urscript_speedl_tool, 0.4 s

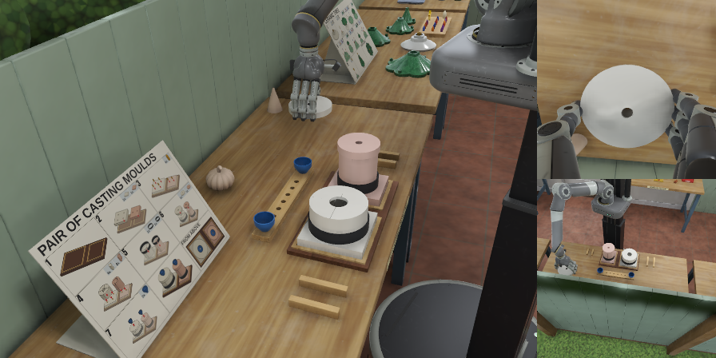R 97 689 1528, 0 100 0, -33 0 -94, 141, tips 0 -82 177, 30 78 179, 0 83 178, -30 77 179. Base. Camera 1619, -4 54 84, 100 7 0

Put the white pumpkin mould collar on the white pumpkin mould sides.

speedl(in_tool([0.093, 0.223, -0.103, 0.00, 0.02, 0.02]), a=5)
rq_move(44)
set_thumb([0.000, 0.000, 0.000])
set_index([0.000, 0.000, 0.000])
set_middle([0.000, 0.000, 0.000])
set_ring([0.000, 0.000, 0.000])
set_base([0.000, 0.000, 0.000])
